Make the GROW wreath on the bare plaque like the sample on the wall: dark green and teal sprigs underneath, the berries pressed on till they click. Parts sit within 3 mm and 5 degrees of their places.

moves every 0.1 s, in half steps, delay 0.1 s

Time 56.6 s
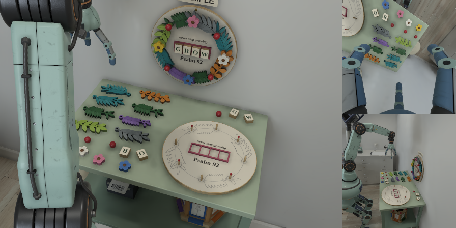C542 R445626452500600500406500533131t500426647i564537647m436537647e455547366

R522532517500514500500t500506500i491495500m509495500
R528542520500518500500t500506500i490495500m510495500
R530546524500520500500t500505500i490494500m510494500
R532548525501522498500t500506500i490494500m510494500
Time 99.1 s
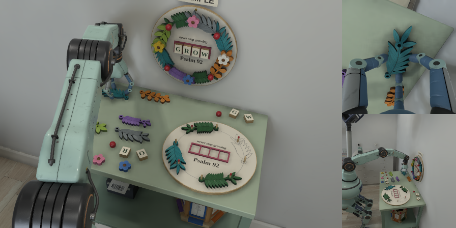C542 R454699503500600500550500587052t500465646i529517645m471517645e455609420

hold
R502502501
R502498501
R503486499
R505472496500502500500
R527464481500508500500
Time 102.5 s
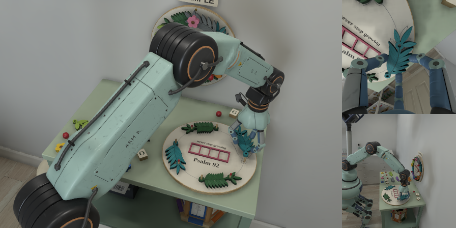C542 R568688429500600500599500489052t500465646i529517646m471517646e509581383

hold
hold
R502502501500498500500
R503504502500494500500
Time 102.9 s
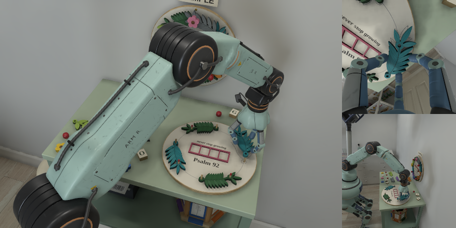C542 R568688428500600500599500490052t500465646i529517646m470517646e509580383

R503506502
R502506501
R500506500
R500508500
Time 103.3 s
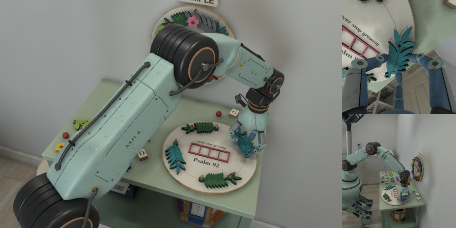C542 R569689429500600500600500492052t500465646i529517646m470517646e510581383

R500508500
R500506500
hold
hold
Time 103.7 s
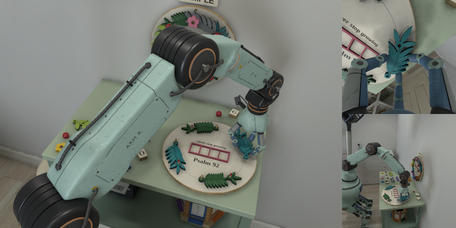C542 R569691429500600500600500492052t500465646i529517646m470517646e510582383

hold
R500504500
R500508500
R500512500
R500514500
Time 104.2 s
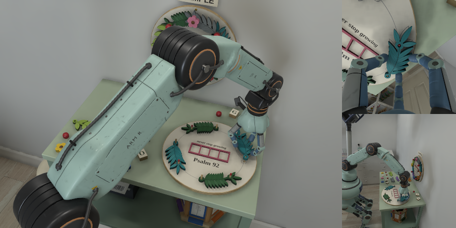C542 R569692429500600500600500492052t500465646i529517646m470517646e510583384

R500516500
R500514500i493494497
R500512500
R500508500
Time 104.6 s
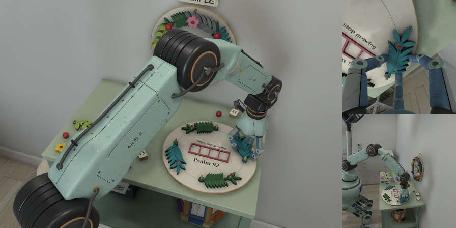C542 R569695429500600500600500492052t500465646i529516646m470517646e511584384

hold
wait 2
Rt500504499i496498499m504497499
Rt500501500i499500500m500500501
Rt500498500i502501500m498501500
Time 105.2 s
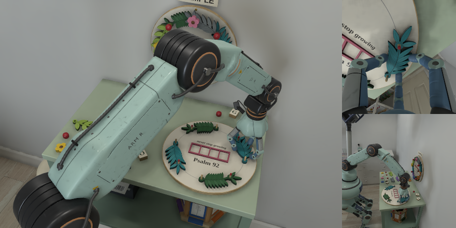C542 R569696429500600500600500492052t500465646i529516646m470517646e511585384

Rt500496500i503501500m497502500
hold
hold
Rt500500499i502501500
Rt500501500m499501500
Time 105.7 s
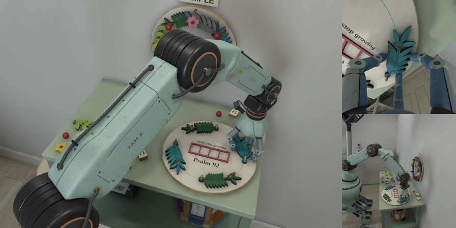C542 R569696429500600500600500492059t500461647i532518646m467518646e511585384

R499490502t500501500i502501500
R497472501500498500500t500500501i501501500
R477458508500486500500
R443454521500466500500
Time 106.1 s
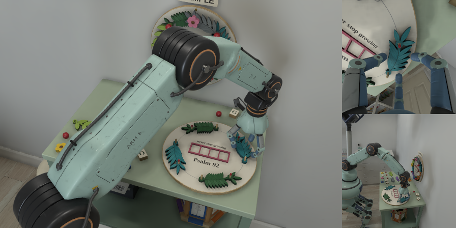C542 R568692429500600500600500494061t500461647i533519646m466519646e510583384

R412458531500448500500
R395472535500440500500
R389484539499436502500
R385492541499432502500
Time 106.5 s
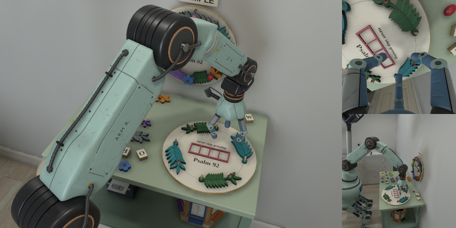C542 R548684436501600500594499534061t500461647i533519646m466519646e499573384

R388498540499434502500
R386500539499434502500
R386502539499434502500
R386504539502432501500
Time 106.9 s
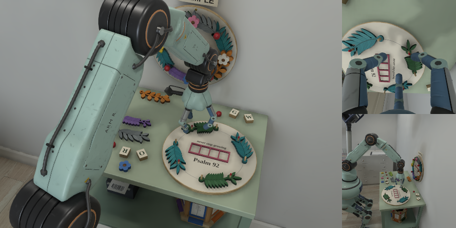C542 R523683444500600500565500576061t500461647i533519646m466519646e487567387

R386508539502432501500
R386510539499434502500
R391512540499434502500
R388516540499434502500
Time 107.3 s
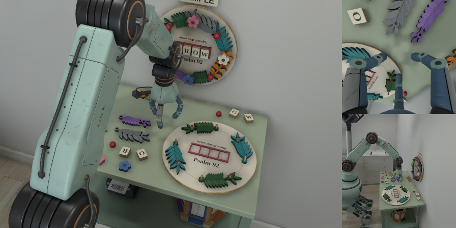C542 R497685453500600500518500598061t500461647i533519646m466519646e476565390

R392518538500436500500
R397522536502440501500
R414526530501452503500
R445526520499468502500
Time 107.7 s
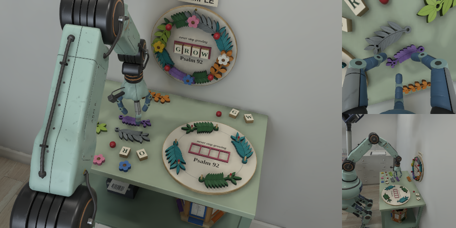C542 R474689461500600500471500596061t500461647i533519646m466519646e466568396

R474520510500482500500
R491510504
R498502499
hold
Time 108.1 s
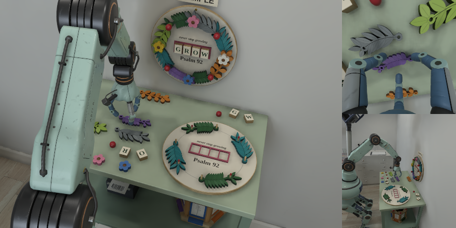C542 R468693463500600500460500592061t500461647i533519646m466519646e463571399

hold
R502514501t500503499i498499500m502499500
R502530501t500506499i494497499m507496499
R500532500t500502499i499499500m502499500
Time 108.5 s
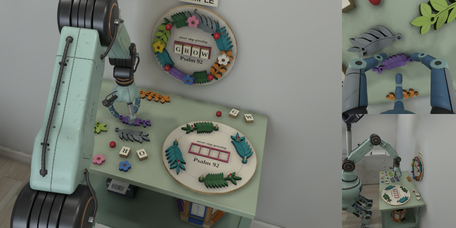C542 R468695463500600500460500592059t500462647i533519646m467519646e463572399

R500524500t500505499i495497499m505497499
R500514500t500501500i499499500m501499500
Rt500505499i494497499m506497499
Rt500507499i490495498m510495498
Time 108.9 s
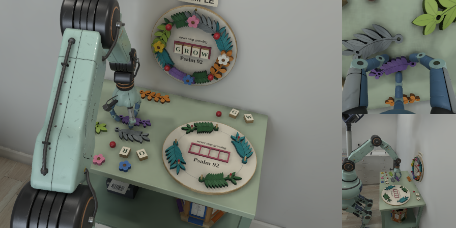C542 R468699463500600500460500592051t500467646i530517645m471517646e464574402

hold
Rt500503499i495498499m504498499
Rt500503500i499500500m501499500
Rt500505500i496498500m505497499
Rt500506499i495498499m506497498
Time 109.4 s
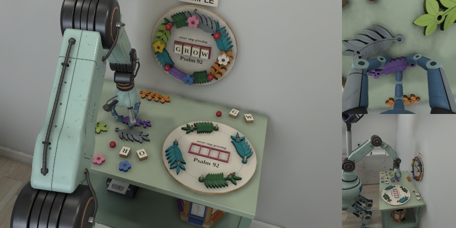C542 R469699463500600500460501592039t500470645i523513644m477513645e464575402

Rt500507499i494497499m507496498
Rt500507498i493497498m508496497
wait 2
R499502502
R499498502
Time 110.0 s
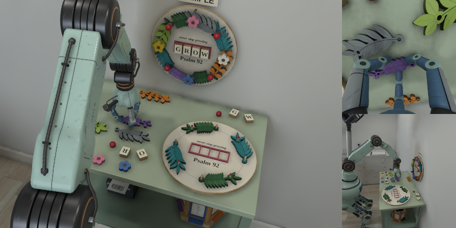C542 R469699463500600500460501592036t500472645i522512645m477513645e464575402

R500486500
R503472495502502501500
R518460476502506501500t500505499i493498498
R536456456500510500500
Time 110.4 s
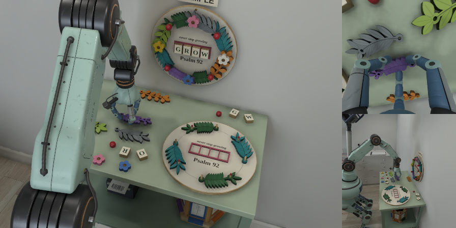C542 R469695462500600500461500592036t500473645i522512645m478513645e464572400

R552462440498512499500
R561468429499514502500
R564476423499516502500
R564482423498516499500i492499497
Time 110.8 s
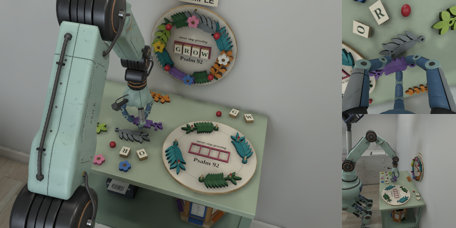C542 R481687448499600501471499596036t500473646i522512645m478513645e468563390

R566486423498518499500
R567490421498518499500
R567492421498516499500i493498498
R565494422498516499500m509495497
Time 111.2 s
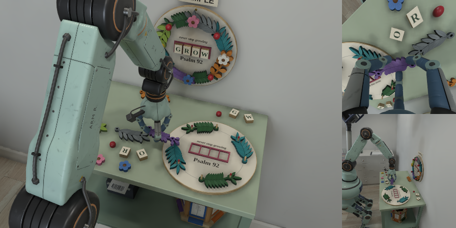C542 R496684431499600500484500599036t500473646i521513645m477513645e472556379

R565498422498516499500
R564502423500516500500
R562508427498516499500
R554512436498514499500
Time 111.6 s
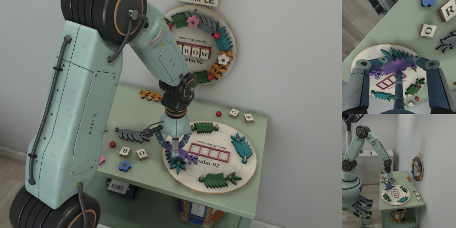C542 R510684414499600501496499600036t500473646i521513645m477513645e477553372

R535518458498510499500
R519520479
R507512492
hold
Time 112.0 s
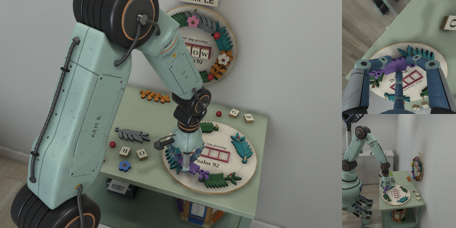C542 R517688406499600500502500600036t500473646i521513645m477513645e481554370

R500500500
hold
hold
R500502500501496498500
R499504497501492498500
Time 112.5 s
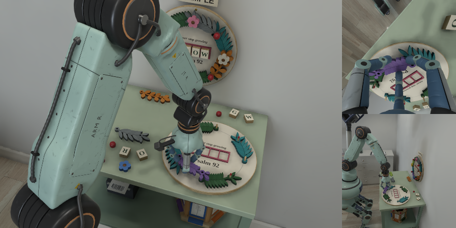C542 R517688406500600500502500600036t500473646i521513645m477513645e481554370

R499506497500494500500
R501506498
R502506501m510496497
R500506500
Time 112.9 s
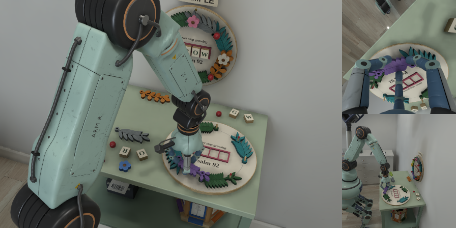C542 R517689405500600500498500600036t500473646i521513645m477513645e482554371

R500506500
R500506500
hold
R500502500
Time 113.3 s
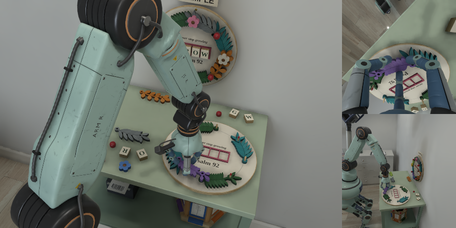C542 R517690405500600500498500600036t500474646i522513645m478514645e482555372

R500502500
hold
hold
hold
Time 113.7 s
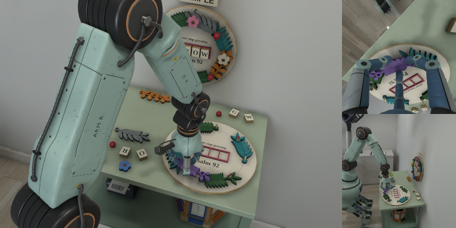C542 R517690405500600500498500600036t500474646i521514645m478514645e483555372

R500494500
R500488500
R500484500
R500486500t500505499i498496499m505495498
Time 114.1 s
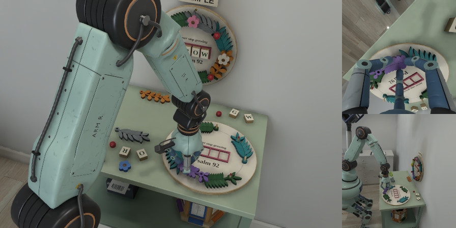C542 R517689405500600500498500600026t500477645i516512643m483512644e482554371

R500492500t500503500i500497500m502497500
Rt500504500i499497500m501498500
Rt500498503i504502504m495502504
Rt500498501i502502502m498501502
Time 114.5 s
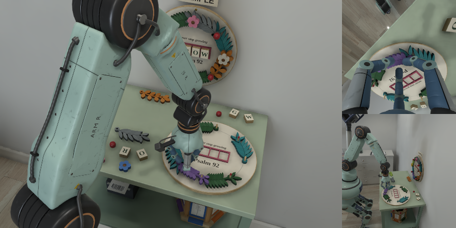C542 R517687405500600500498500600019t500481644i515509643m486508643e481553370

Rt500497502i504503503m495502503
Rt500496500i504502501m495503501
Rt500490501i510505501m489506501
hold
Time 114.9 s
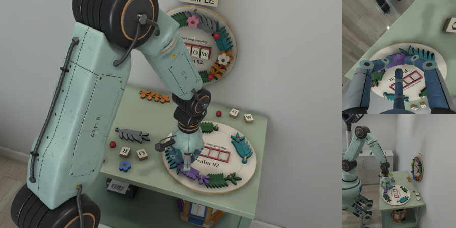C542 R517687405500600500498500600029t500477646i520512646m481511646e481553370

hold
Ri503502500
hold
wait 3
R500494500
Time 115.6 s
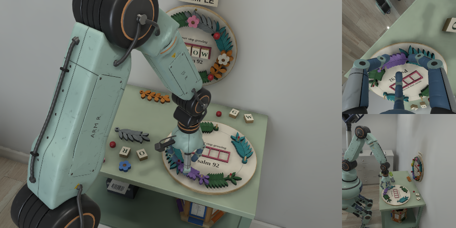C542 R517687405500600500498500600047t500468647i527516647m472516647e481553370

R500486500
R500474500
R500462500
R500470500
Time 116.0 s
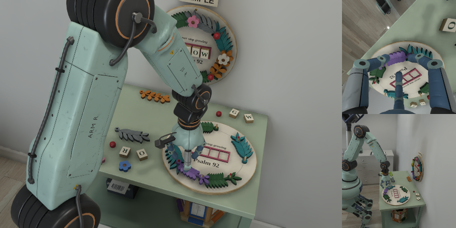C542 R517683405500600500498500600047t500468647i527516647m472516647e479552368

hold
hold
R500500500
hold
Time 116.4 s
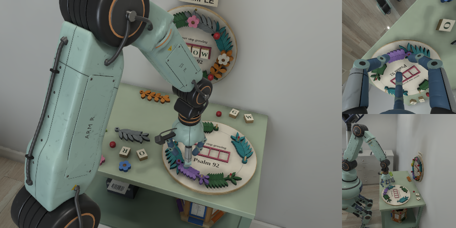C542 R517680405500600500498500600047t500468647i527516647m472516647e478550366

R496498503t500492500i507504500m494504500
R486492508500496500500
R470486517500492500500
R443486532500488500500
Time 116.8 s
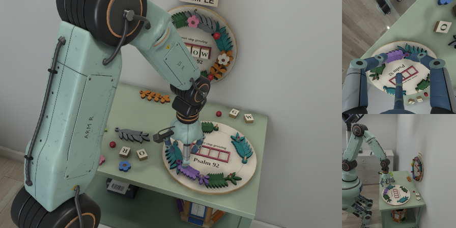C542 R515679407500600500496500600059t500462647i533519647m468519647e477550366

R420490545500482500500
R408494554500478500500
R404498556500476500500
R403502558501476503500
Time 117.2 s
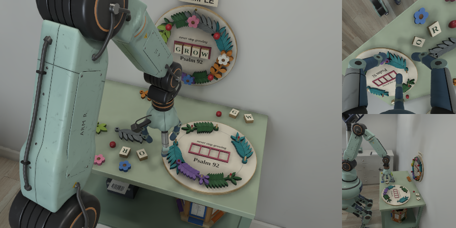C542 R497677417501600500482500598062t500461647i534520647m466520647e470549366

R401506557501478503500
R402508555502478501500
R404508556502478501500
R404510556501478503500
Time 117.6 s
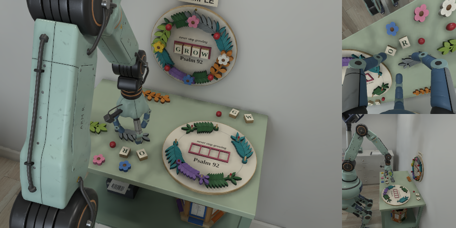C542 R476678429501600500465500594062t500461647i534520647m466520647e464550371

R403514558499476502500
R403516558499476502500
R403520558502478501500
R405522555502478501500
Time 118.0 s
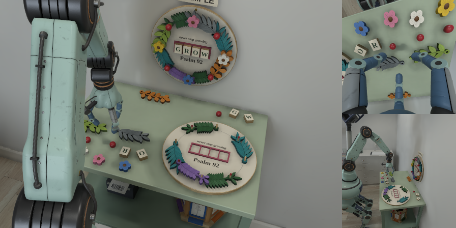C542 R454681441501600499449501586062t500461647i534520647m466520647e458555380

R409526552501478503500
R415534549501480503500
R428538542502484501500
R455536527502490501500
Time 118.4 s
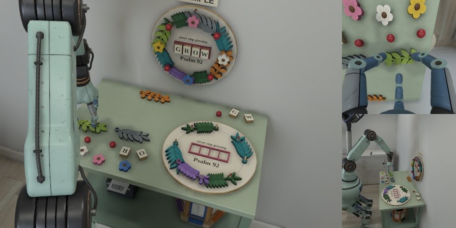C542 R434688452501600499436501577062t500461647i534520647m466520647e450563391

R480530512501494503500
R494518503
R499504502
hold
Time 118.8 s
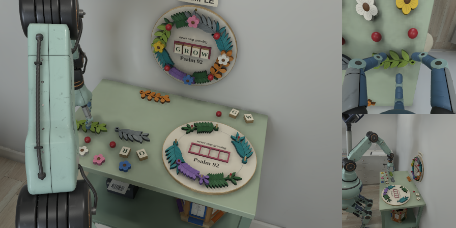C542 R430693455500600500433500574062t500461647i534520647m466520647e446568396

hold
R503514499
R503530499501500498500
R500532500
R500524500
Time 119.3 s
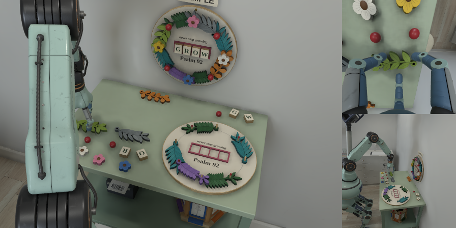C542 R430696455500600500433500574062t500461647i534520647m466520647e446569398

R501512498
R501508498
hold
Rm499500500
Rt500505500i495497501m505497500
Ri491495501m508495500
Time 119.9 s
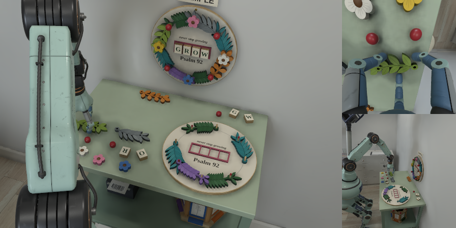C542 R430698455500600500433500574062t500461647i534520646m466520646e446571399

hold
Rt500505500i496497500m504497500
Rt500505500i495497500m499500500
Rt500501500
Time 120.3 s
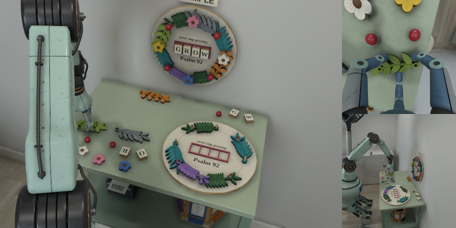C542 R429698455499600500433499574053t500465647i532519647m473516647e446571399

Rt500502499i497498499m503498499
Rt500505498i493495498m509495497
Rt500509497i489493496m512493496
Ri488493497
Rm509495497
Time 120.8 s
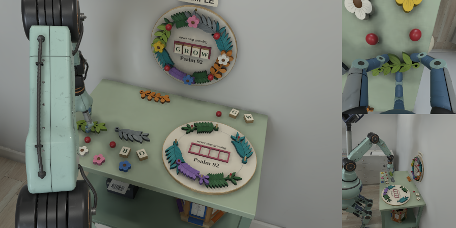C542 R430699455500600500433500574050t500468646i532518646m474515646e446571399

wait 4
R502504501
R502498501
R503486499
R505472498500504500500
R523464497500514500500i489493497m510496497
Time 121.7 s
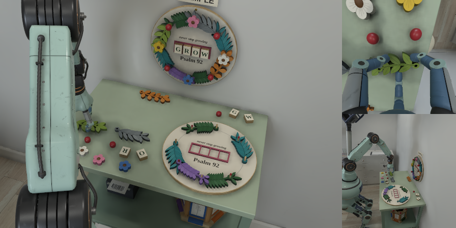C542 R430697455500600500433500574048t500469646i531518646m474514646e446570398

R541464496500526500500
R551472494500534500500
R554480494500536500500
R556484495498536499500
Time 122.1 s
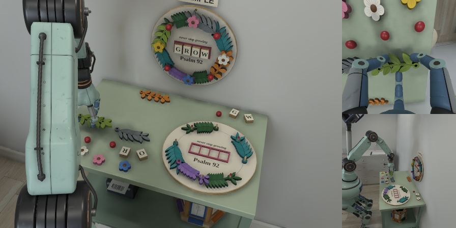C542 R438690454500600500447500585048t500469646i531518646m474515646e450565394

R557486493498538499500
R557488493500538500500
R557490493501538498500m510497497
R554492494501536498500
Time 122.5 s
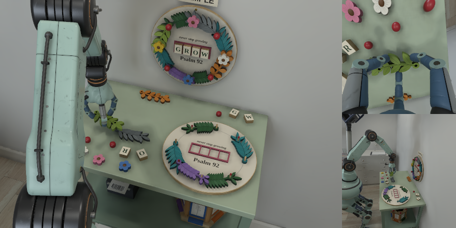C542 R450687453500600500474500597048t500469646i531518646m474515646e456563391

R557492493500536500500
R557492493500536500500
R557492493498536499500
R556494495498536499500
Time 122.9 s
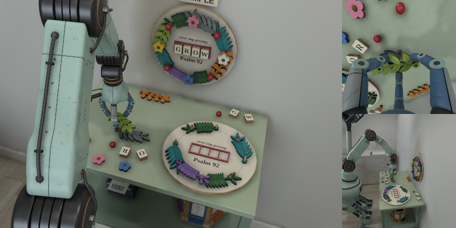C542 R463685451500600500502500600048t500469646i531518646m474515646e461561389

R556496495500538500500
R556496495501536498500
R557496493501536498500
R557496493500538500500
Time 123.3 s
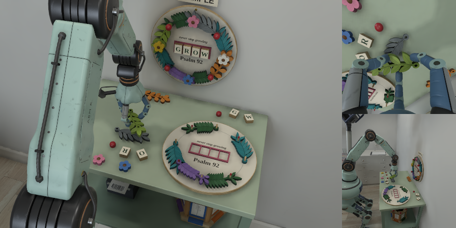C542 R475684450500600500529500596048t500469646i531518646m474515646e465561388

R557496493500538500500
R557498493500536500500
R554500494500536500500
R554500494501536498500
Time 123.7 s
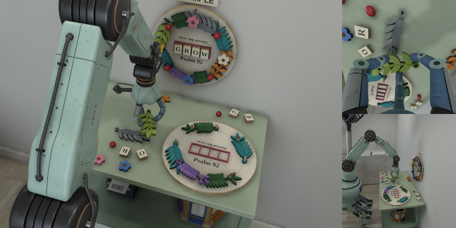C542 R488683449500600500556500583048t500469646i531518646m474515646e470561387

R556500495501536498500
R557500493500536500500
R557502493498536499500
R557504493498536499500
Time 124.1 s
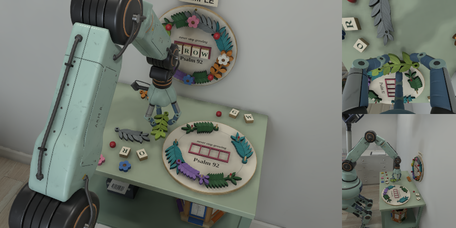C542 R500683447500600500576500564048t500469646i531518646m474515646e475563387

R557504493500538500500
R551506494501534498500
R547512494501530498500
R534516496501522498500
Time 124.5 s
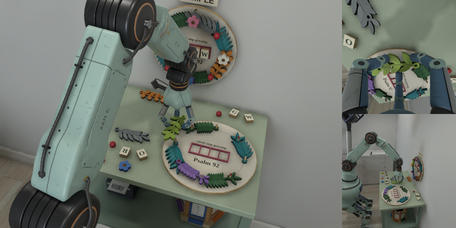C542 R512684446500600500591500541048t500469646i531518646m474515646e481565388

R519518499500512500500
R507512499500506500500
hold
hold
